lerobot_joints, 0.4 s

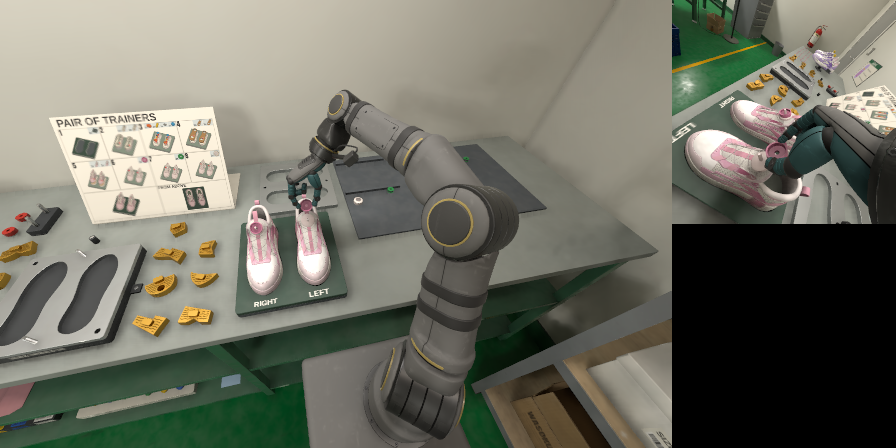R joints 37 28 57 77 15 84 -70, 446 124 990, -20 0 -98, 4 100 -1, 15, tips 13 19 104, 12 56 106, 6 37 56. Torso joints 419. Base. Head -12 48. Camera 17 142 1390, 65 -14 -74, -21 -98 0
{"j1.pos": 37.4, "j2.pos": 28.4, "j3.pos": 56.7, "j4.pos": 77.4, "j5.pos": 14.5, "j6.pos": 84.1, "j7.pos": -69.7, "grip.pos": 19, "thumb_x.pos": 12.6, "thumb_y.pos": 19.0, "thumb_z.pos": 104.2, "index_x.pos": 12.4, "index_y.pos": 56.2, "index_z.pos": 105.5, "middle_x.pos": 5.6, "middle_y.pos": 36.9, "middle_z.pos": 56.2, "t1.pos": 419.3, "forward.pos": 0.0, "left.pos": 0.0, "turn_left.pos": 0.0, "pan.pos": -12.0, "tilt.pos": 48.1}

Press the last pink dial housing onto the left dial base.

{"j1.pos": 40.3, "j2.pos": 26.5, "j3.pos": 57.6, "j4.pos": 82.8, "j5.pos": 16.5, "j6.pos": 81.4, "j7.pos": -72.1, "grip.pos": 0, "thumb_x.pos": 12.7, "thumb_y.pos": 23.1, "thumb_z.pos": 103.4, "index_x.pos": 12.9, "index_y.pos": 51.6, "index_z.pos": 104.5, "middle_x.pos": 5.6, "middle_y.pos": 37.0, "middle_z.pos": 56.5, "t1.pos": 419.3, "forward.pos": 0.0, "left.pos": 0.2, "turn_left.pos": 0.0, "pan.pos": -12.0, "tilt.pos": 48.1}
